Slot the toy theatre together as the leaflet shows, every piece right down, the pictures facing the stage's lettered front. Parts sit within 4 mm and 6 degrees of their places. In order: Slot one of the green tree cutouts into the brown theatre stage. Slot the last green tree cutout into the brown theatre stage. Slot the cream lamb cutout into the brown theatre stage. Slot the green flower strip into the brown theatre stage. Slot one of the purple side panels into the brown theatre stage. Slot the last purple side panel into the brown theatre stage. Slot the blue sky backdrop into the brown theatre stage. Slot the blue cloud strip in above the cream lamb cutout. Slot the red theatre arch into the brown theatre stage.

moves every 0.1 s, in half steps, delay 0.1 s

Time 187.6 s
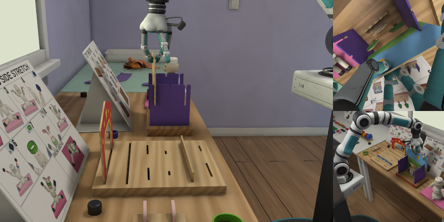C518 R491544531496600499400496493001t500494646i612464629m506508645r494509646l388464629e588448509

R502530502
R502538500
R502548500
R502554500
R502550500
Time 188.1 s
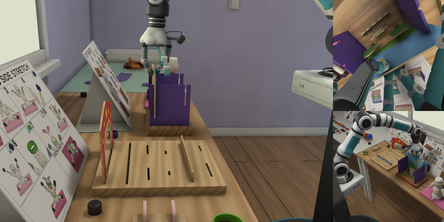C518 R491556531496600499400496493001t500494646i612464629m506508645r494509646l388464629e584451510

R502538500
R502520500
hold
hold
Rt500506495m501502499r499501499
Rt500489500m505506501r495506501
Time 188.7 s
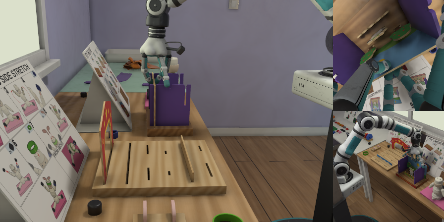C518 R491561531495600499400495493001t500494646i612464629m506508645r494508645l388464629e582452510

Rm505506500r495506500
Rt500489500m505506500r495506500
Rt500487500
Rt500492501m501501501r499502501
R502498502t500496501r500500501
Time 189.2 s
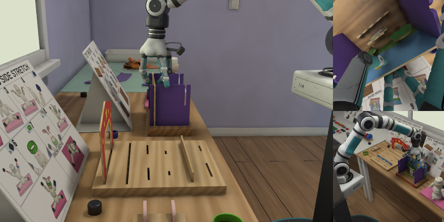C518 R491561531496600499400495493024t500479645i612464629m511516645r488516645l388464629e582452511

Rt500500501r501499501
hold
Rr501499500
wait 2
R504468497
R506440489
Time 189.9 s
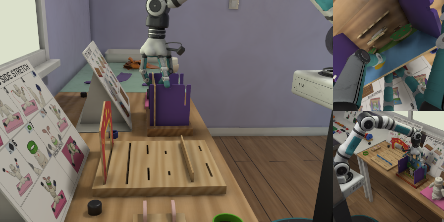C518 R491559531496600499400496493024t500477646i612464629m511515646r489515646l388464629e583451510

R513432461
R521444429
R527464407
R532484400
R532502398
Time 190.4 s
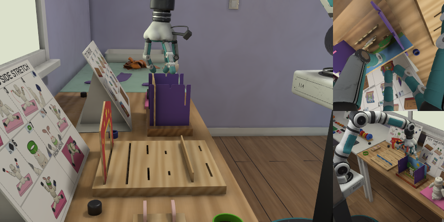C518 R497547511495600500400495493024t500477646i612464629m511515646r489515646l388464629e593444502

R530514399
R530522399
R530522401
R530524401
R530528401
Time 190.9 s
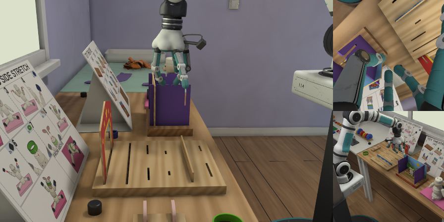C518 R504553484495600500400495493024t500477646i612464629m511515646r489515646l388464629e596442493

R528532403500500498500
R529538407
R528546409
R526554414
R524564422
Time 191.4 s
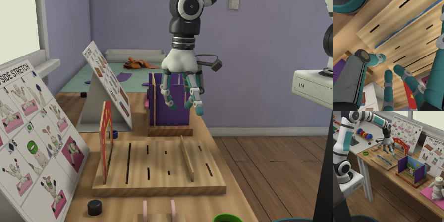C518 R512565458496600500400496493024t500477646i612464629m511515646r489515646l388464629e594444483

R521570431
R517564448
R510554470
R506530489
R504508497
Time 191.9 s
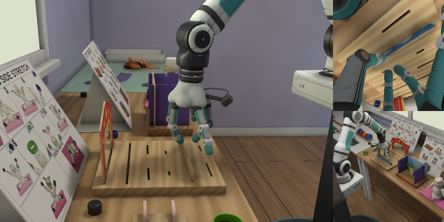C518 R515580445496600500400496493024t500477646i612464629m511515646r489515646l388464629e588450476

hold
hold
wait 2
R501498504
R499498504
hold
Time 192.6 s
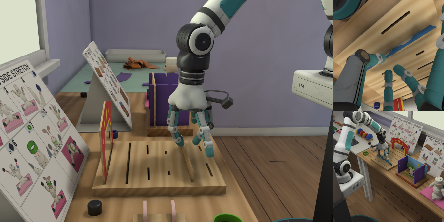C518 R515580445496600500400496493024t500477646i612464629m511515646r489515646l388464629e588450476

hold
hold
R503524504
R503548504
R505548503
R507532503
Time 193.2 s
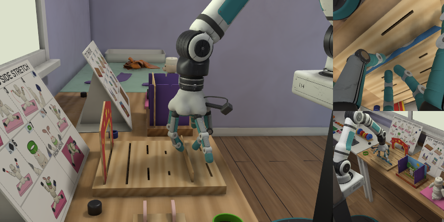C518 R515587446497600500400497493024t500477646i612464629m511515646r489515646l388464629e584453474

R507516503498500500500
R502504502
hold
hold
Rt500510501m495493500r505493500
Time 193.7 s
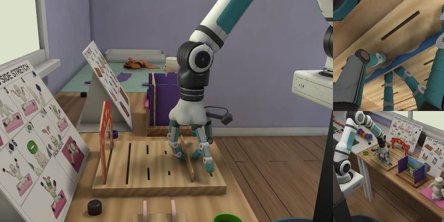C518 R516591446497600499400496493024t500477646i612464629m511515646r489515646l388464629e583454474

Rt500515498m493491497r507490496
Rt500517496m493490496r507490495
Rt500517493m492489493r509488492
Rt500513494m492489493r509487490
Rt500519489m491489492r510487490
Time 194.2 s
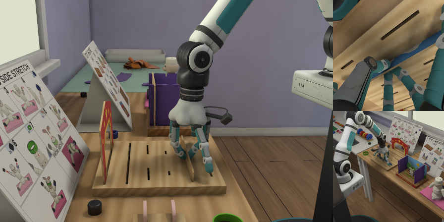C518 R516591446496600499400496493002t500493645i612464629m506508645r494508645l388464629e583454474

Rt500522487
Rt500522486m491489491r510487489
Rm491488491
Rm491487490
Rt500519486m491486490r509485488
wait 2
R502492502
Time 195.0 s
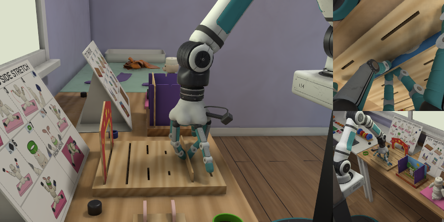C518 R516590446497600499400497493002t500496645i612464629m506510646r494510645l388464629e583454474

R502484502
R502464502
R502452502
R502464502
hold
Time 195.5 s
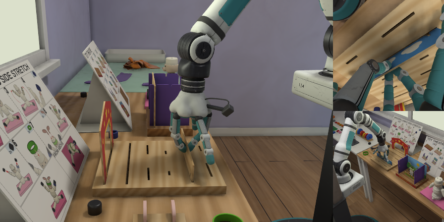C518 R516583446496600499400496493002t500496645i612464629m506510646r494510645l388464629e587451476

R500498502
hold
R501492504
R500468510
R500442520
